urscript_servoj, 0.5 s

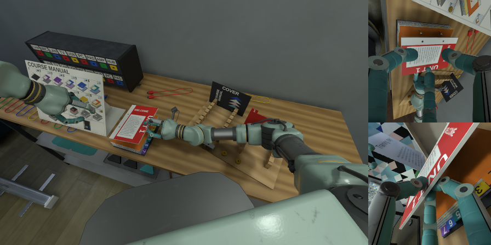R joints 49 30 -89 91 -90 -15 -28, 539 55 99, 51 85 -12, -6 -11 -99, 0, tips 0 -11 146, 5 4 144, -4 4 145. L joints 83 58 -80 105 -115 80 36, 546 255 234, 30 -34 -89, 94 25 23, 40, tips 0 28 147, 24 -14 146, -24 -14 146. Torso joints 424. Base. Head -13 52. Camera 99 -16 652, 60 -14 -79, -23 -97 0
servoj([0.8560, 0.5298, -1.5521, 1.5905, -1.5752, -0.2614, -0.4859]) # right
rq_move(255) # right
set_thumb([0.000, -0.011, 0.146]) # right
set_index([0.005, 0.004, 0.144]) # right
set_middle([-0.004, 0.004, 0.145]) # right
servoj([1.4417, 1.0198, -1.3933, 1.8349, -2.0060, 1.3961, 0.6216]) # left
rq_move(183) # left
set_thumb([0.000, 0.028, 0.147]) # left
set_index([0.024, -0.014, 0.146]) # left
set_middle([-0.024, -0.014, 0.146]) # left
set_torso([0.424])
set_base([0.000, 0.000, 0.0000])
set_head([-0.2281, 0.9086])

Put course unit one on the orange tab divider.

servoj([0.8547, 0.4838, -1.5767, 1.5197, -1.6298, -0.3020, -0.4118]) # right
rq_move(185) # right
set_thumb([0.000, 0.019, 0.125]) # right
set_index([-0.027, -0.015, 0.112]) # right
set_middle([0.028, -0.016, 0.111]) # right
rq_move(182) # left
set_index([0.024, -0.014, 0.147]) # left
set_middle([-0.024, -0.014, 0.147]) # left
set_base([0.000, 0.000, 0.0002])
